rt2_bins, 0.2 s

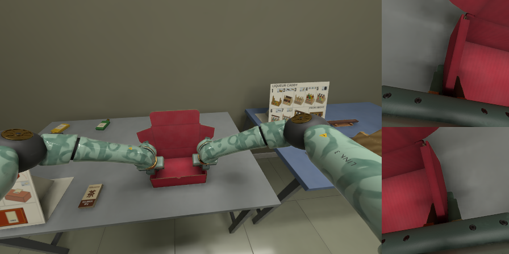R 521 -103 21, 33 1 -94, -1 -100 -1, 10. L 521 137 21, 33 0 -95, 1 -100 0, 10. Base. Camera 146 -8 603, 76 -7 -64, -9 -100 0

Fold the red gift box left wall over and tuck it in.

0 128 128 128 128 128 128 234 128 128 125 129 127 129 234 128 128 128
